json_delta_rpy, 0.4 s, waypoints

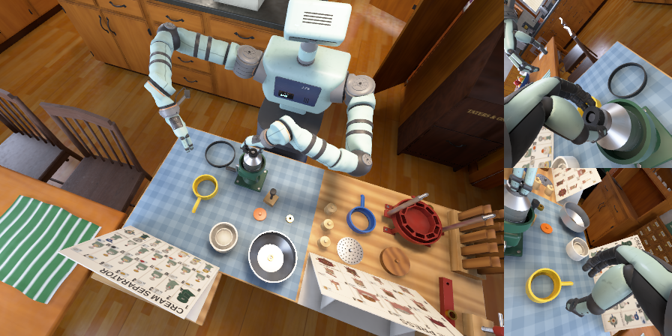R 500 -317 282, 0 0 -100, 71 71 0, 48, tips 13 9 104, 20 70 105, 5 70 105. L 422 -84 232, 0 1 -100, -12 99 1, 32, tips 14 -17 104, 20 -61 105, 6 -61 105. Base. Camera 870 41 970, -45 -13 -88, -33 94 3

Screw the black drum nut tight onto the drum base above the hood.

{"right": {"position": {"x": 0.3, "y": -0.5, "z": -0.3}, "thumb": {"thumb_x": 0.0, "thumb_y": 0.2, "thumb_z": 0.0}, "index": {"index_x": 0.0, "index_y": 0.6, "index_z": 0.0}, "middle": {"middle_x": 0.0, "middle_y": 0.4, "middle_z": 0.0}}, "left": {"position": {"x": 0.1, "y": -1.1, "z": -0.6}, "rotation": {"roll": -0.2, "pitch": -0.2, "yaw": 46.6}, "grip": 0.40, "thumb": {"thumb_x": -1.0, "thumb_y": 0.0, "thumb_z": 0.0}, "index": {"index_x": 0.0, "index_y": -1.0, "index_z": 0.0}, "middle": {"middle_x": 0.0, "middle_y": -0.8, "middle_z": 0.0}}, "base": {"forward": 0.0, "left": 0.1, "turn_left": 0.0}}
